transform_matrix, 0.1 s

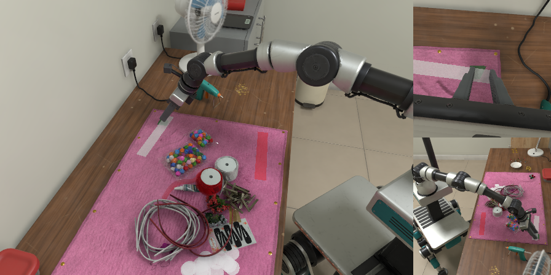R 753 403 30, 41 33 -85, 62 -78 0, 36. Camera -69 711 743, 62 -36 -69, -51 -86 0
matrix: 0.664 0.624 0.413 0.753 0.528 -0.782 0.331 0.403 0.529 -0.002 -0.849 0.030; gripper: 0.036

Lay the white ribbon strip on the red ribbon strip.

matrix: 0.664 0.623 0.414 0.755 0.528 -0.782 0.331 0.404 0.530 -0.001 -0.848 0.029
